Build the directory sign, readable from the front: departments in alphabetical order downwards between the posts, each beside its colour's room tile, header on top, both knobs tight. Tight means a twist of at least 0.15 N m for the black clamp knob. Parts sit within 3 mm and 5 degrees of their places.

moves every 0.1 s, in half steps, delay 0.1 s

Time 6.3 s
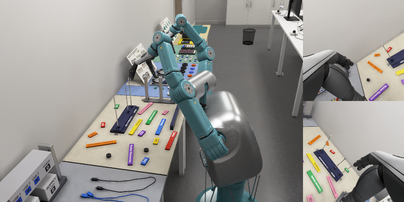C528 R518635674500600500400500504096t515488623i521606624m504606625e584645675 L486635580500600500600500496096t515512623i521394624m504394625e532639533

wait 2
R500502500 L500502500e492498493
Re506496507 Le489494485
Re510494508 L498500499e486490481
Re511492511 Le484488481
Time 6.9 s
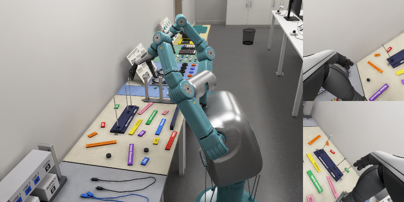C528 R518636674500600500400500504096t515488623i521606624m504606625e584644675 L486636580500600500600500496096t515512623i521394624m504394625e531638531

R497502501e512490513 Le483486478
Re514488514 Le482484476
Re516486515 L498502499e482482476
Re517486517 Le484482476
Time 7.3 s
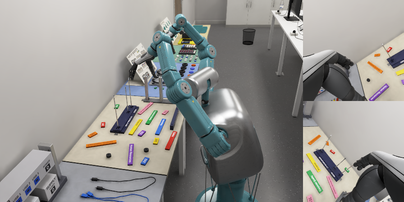C528 R518636674500600500400500504096t515488623i521606624m504606625e587642678 L486636580500600500600500496096t515512623i521394624m504394625e528635527

Re519484518 Le485480477
Re519482518 L500502500e485478477
Re519482518 Le487478478
Re517482517 Le488478480
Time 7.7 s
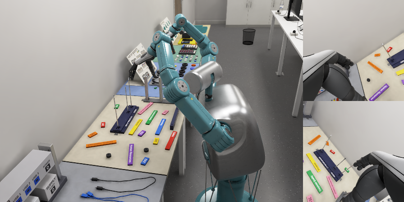C528 R518636674500600500400500504096t515488623i521606624m504606625e591639681 L486636580500600500600500496096t515512623i521394624m504394625e524631522

Re517482517 Le491480484
Re515482517 Le493480484
Re513484516 Le495478485
Re513484516 Le495480485
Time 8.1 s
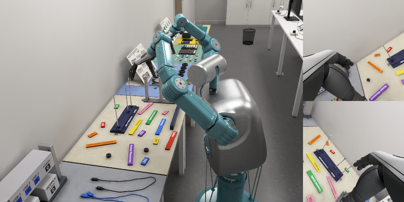C528 R518636674500600500400500504096t515488623i521606624m504606625e595635685 L486636580500600500600500496096t515512623i521394624m504394625e523626518

Re513482516 Le494480487
Re513482516 Le497478486
Re511482515 Le499476487
Re512482513 Le498478488
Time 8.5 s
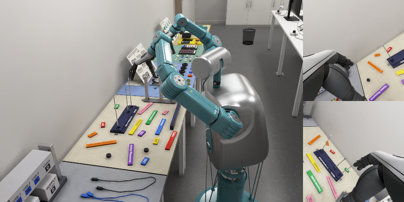C528 R518636674500600500400500504096t515488623i521606624m504606625e597631688 L486636580500600500600500496096t515512623i521394624m504394625e522622515

R500500500e510484513 L500500500e500478489
Re508486512 Le500478489
Re508486512 Le499480491
Re506486511 L500498500e499480491
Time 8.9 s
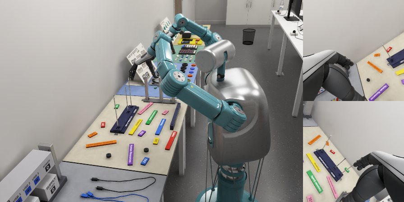C528 R518636674500600500400500504096t515488623i521606624m504606625e599627691 L486636580500600500600500496096t515512623i521394624m504394625e522617512

R501498498e505488510 Le501480492
Re503492508 Le502484494
Re502494505 Le501490496
Re503496503 L500498500e501492498
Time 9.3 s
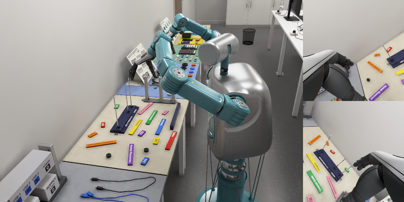C528 R518636673500600500400500504096t515488623i521606624m504606625e601625693 L486636580500600500600500496096t515512623i521394624m504394625e522613511

Le501494498
R502496501
hold
hold
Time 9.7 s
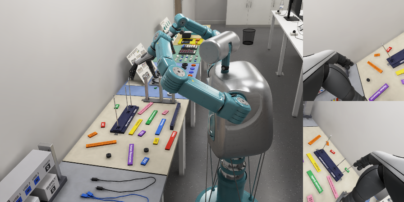C528 R518636674500600500400500504096t515488623i521606624m504606625e601624694 L486636580500600500600500496096t515512623i521394624m504394625e522612510

R500500500
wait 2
Rm500499500
Ri498500500m500485500
Ri496500500m500453485
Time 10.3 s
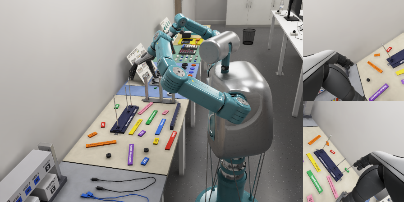C528 R518636674500600500400500504096t515488623i521606624m504606625e601624694 L486636580500600500600500496096t515512623i521394624m504394625e522612510

Ri495500500m501445465
Rm502459453
Ri498500500m502483465
hold
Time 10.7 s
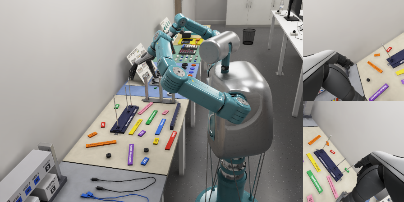C528 R518636674500600500400500504073t515488623i516605624m505548592e601624694 L486636580500600500600500496096t515512623i521394624m504394625e522612510

Rm501499494
hold
R509506504503496499500t500505501i500495501m500500499
R523520507510490497500t500511501i500489501
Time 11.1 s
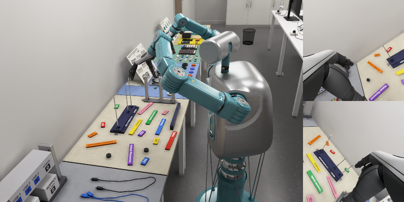C528 R518636674500600500400500504072t515488623i516605624m507544574e601624694 L486636580500600500600500496096t515512623i521394624m504394625e522612510

R534534511513484494500t500512501i500488501e505552515
R540540514516480493500t500513500i500487500e520546510
R544542515516480493500t500512500i500487500e546524499
R548548519517476494500t500512500i500487500e572502486
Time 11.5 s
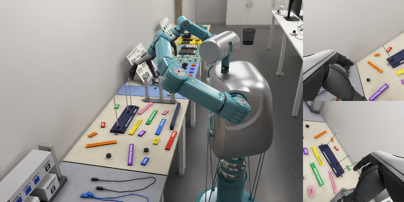C528 R525642676503600509400503493051t515501624i516591625m506544574e603633696 L486636580500600500600500496096t515512623i521394624m504394625e522612510

R553558523517472494500t500503500i500497500
R554564526516468493500t500515499i500487499m500500498
R552566525516468493500t500502500i500497500m500500501
R546568525515466495500t500503500m500500501
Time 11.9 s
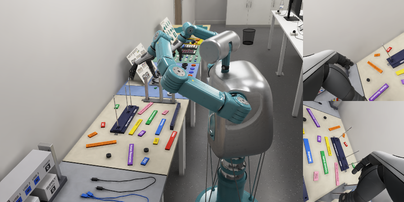C528 R535653681503598522404509474034t515512624i516579625m506544574e620634692 L486635580500600500600500496096t515512623i521394624m504394625e522612510

R543566528512464498500t500499500
R538566528509464499500
R534564528508464501500
R528562528507464503500
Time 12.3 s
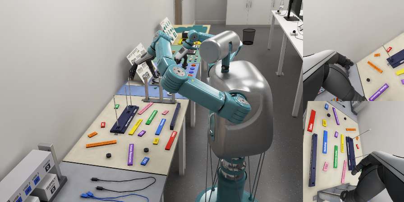C528 R545668687498595530413514452030t515516624i516577625m506544574e633638686 L486635580500600500600500496096t515512623i521394624m504394625e522612510

R523560528504464506500
R519560527503464508500
R517558528505464510500e517544490
R513556527504464512500
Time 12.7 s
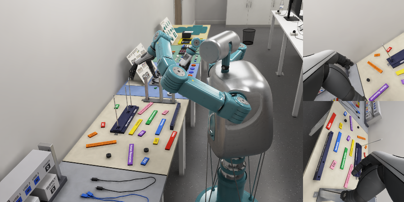C528 R549681693486594532428512431029t515516624i516578625m506544574e639644682 L486635580500600500600500496096t515512623i521394624m504394625e522612510

R509554527503464514500
R505552526502466516500
R503550525502468516500
R501548524502468518500
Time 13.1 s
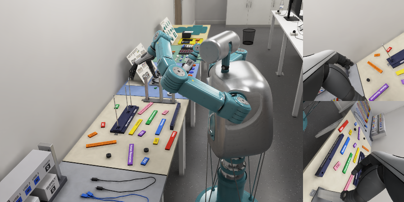C528 R551692699468591527447507415029t515516624i516578625m506544574e640653681 L486635580500600500600500496096t515512623i521394624m504394625e522612510

R497548525503468520500
R495548524503468520500
R495546524503470520500
R492544525502472522500
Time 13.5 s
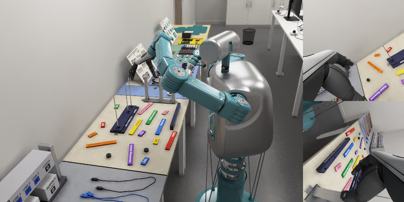C528 R550703703450585518468502405029t515516624i516578625m506544574e638661682 L486635580500600500600500496096t515512623i521394624m504394625e522612510

R489544523504472523500
R487544523504472523500
R487544523503472525500
R487538521502476522500
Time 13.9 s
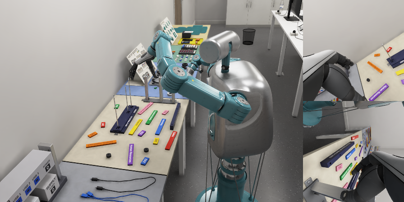C528 R547712708433574507489499401029t515516624i516578625m506544574e631668685 L486635580500600500600500496096t515512623i521394624m504394625e522612510

R489530517503482519500
R492518510502488512500
hold
hold
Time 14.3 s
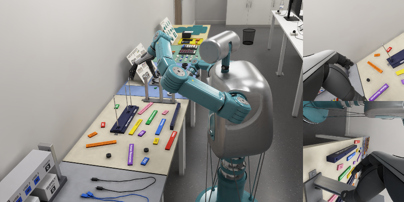C528 R544718711423564498503500400029t515516624i516578625m506544574e624672687 L486635580500600500600500496096t515512623i521394624m504394625e522612510

hold
R489504500
R474508500
R461510500
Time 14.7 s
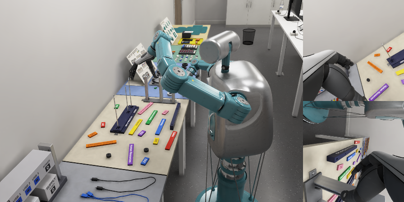C528 R543719711423564497503500400029t515516624i516578625m506544574e624672688 L486635580500600500600500496096t515512623i521394624m504394625e522612510

R458510498
R462510498
R470508499
R485506500
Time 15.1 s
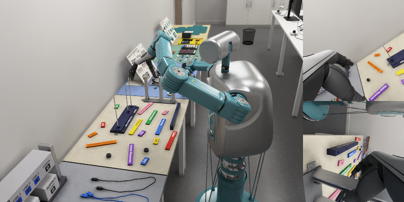C528 R535721711423564497503500400029t515516624i516578625m506544574e618672690 L486635580500600500600500496096t515512623i521394624m504394625e522612510

hold
R500500500
hold
Rt500503500i500498500
Rt500505500i500496500
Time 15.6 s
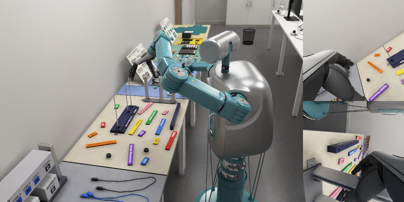C528 R533721711423564497503500400029t515516624i516577625m506544574e616672691 L486635580500600500600500496096t515512623i521394624m504394625e522612510

Ri500496500
Rt500504500i500496500
Rt500504500i500496500
Ri500496500
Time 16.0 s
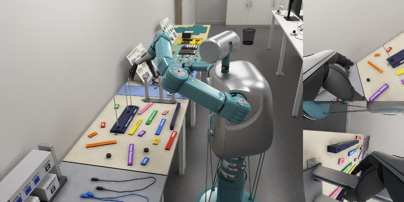C528 R533721711423564497503500400022t515521624i516573625m506544574e616672691 L486635580500600500600500496096t515512623i521394624m504394625e522612510

Rt500504500i500496500
Ri499496500
Rt499504500i499496500
Rt500504500i500496500
